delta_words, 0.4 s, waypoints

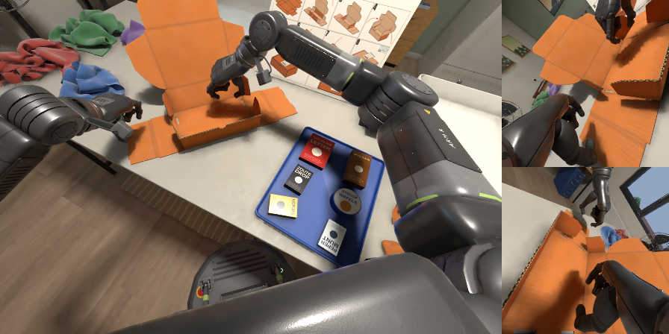R -59 402 466, -2 98 20, -99 0 -10, 27, tips 16 19 112, 16 77 116, 6 44 74, -10 40 65, -21 39 59. L -310 407 340, -12 98 17, -18 14 -97, 29, tips 16 -17 112, 15 -78 116, 6 -44 73, -10 -40 66, -21 -40 59. Base. Camera 1244, 3 88 47, 100 -4 0

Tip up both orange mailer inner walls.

R right 52 up 52 near 1 tipnear 4 cw 11 open 3t500497497i500502494m500500501r500500501l500500500 L left 36 down 1 near 41 tipnear 10 ccw 12 tipright 3 open 1t500501497i500502493m500500501r500500501l500501500 B500500500
